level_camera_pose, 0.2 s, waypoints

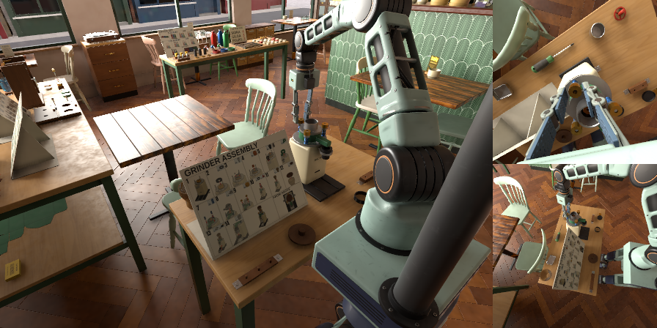R 201 469 1004, 1 100 0, 95 -1 31, 32. Base. Camera 734, -2 57 82, 100 3 0
R550617501501600500595499531032 B500500500

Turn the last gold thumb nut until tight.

R550617501500600500568499573032
